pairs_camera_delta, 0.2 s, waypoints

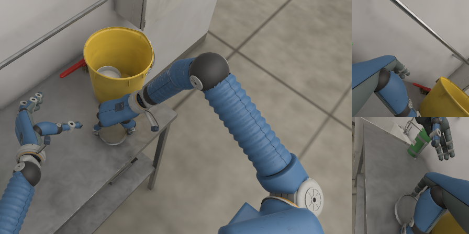R -263 61 1661, -16 43 89, -98 2 -19, 74, tips 25 8 198, 26 143 200, 11 73 101, -19 69 90. L -433 -20 1447, 45 -36 82, 81 55 -21, 154, tips 26 18 196, 37 -167 198, 7 -168 200, -22 -169 194. Camera 1480, 15 -53 -83

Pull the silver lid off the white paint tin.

R: position x=+2 y=-8 z=-12 grip=+1 thumb thumb_x=+0 thumb_y=-2 thumb_z=+0 index index_x=+0 index_y=+2 index_z=+0 middle middle_x=+0 middle_y=-1 middle_z=+1 ring ring_x=+0 ring_y=+0 ring_z=+0 | L: position x=+0 y=+0 z=+0 rotation rx=+0.0 ry=+0.0 rz=+0.2 thumb thumb_x=+0 thumb_y=+0 thumb_z=+0 index index_x=+1 index_y=-1 index_z=+0 middle middle_x=+0 middle_y=+0 middle_z=+0
